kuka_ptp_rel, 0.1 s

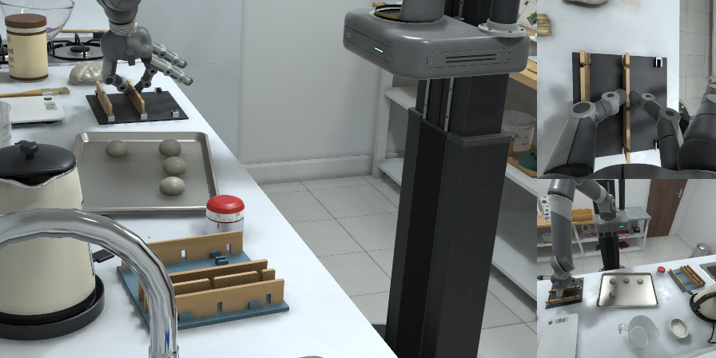R joints 33 52 6 92 145 -53 27, 523 -402 47, -20 -42 -89, -98 12 16, 0, tips 0 -11 175, 30 125 157, 0 13 177, -30 125 157. Torso joints 875. Camera 1007 1550 643, -36 -85 -38, -93 38 4

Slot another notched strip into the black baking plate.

PTP_REL {A1 -0.05, A2 -0.11, A3 -0.05, A4 0.20, A5 -0.20, A6 0.23, A7 0.15}
GRIP(0.0)
